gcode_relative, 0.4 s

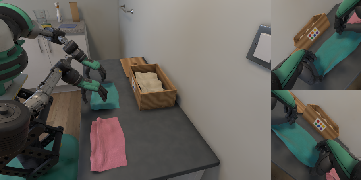R 414 -94 832, 4 -1 -100, 99 13 4, 68, tips 15 5 124, 21 89 125, 4 88 125, -13 89 121, -28 91 109. L 429 92 832, 6 0 -100, -96 27 -6, 57, tips 15 -11 124, 21 -83 125, 4 -83 125, -12 -84 122, -28 -86 109. Base. Camera 452 -741 1312, 21 80 -56, 97 -24 2

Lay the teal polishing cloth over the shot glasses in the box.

T1 G91 G1 X0.2 Y0.0 Z-3.6 A0.0 B0.0 C0.0 S68.2
T2 G91 G1 X0.3 Y0.1 Z-2.5 A0.0 B0.0 C0.0 S57.4
